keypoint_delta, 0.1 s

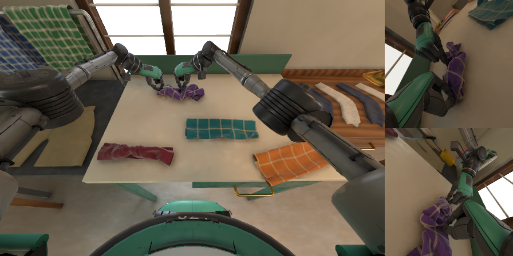R -54 402 539, -12 98 17, -97 -15 17, 0, tips 15 40 125, 16 53 126, 7 45 63, -10 43 56, -22 42 51. L -174 429 555, 4 99 14, -97 7 -22, 0, tips 16 -39 122, 17 -52 123, 7 -44 65, -10 -41 58, -21 -40 52. Base. Head 0 48. Camera 1293, 0 82 58, 100 0 0

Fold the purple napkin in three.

R500501501500499499500499499t501516494i502485494m500500500r500500500l500500500 L502503501501501499501501498t501492498i501506498m500500499r499499499l500500499 B500500500
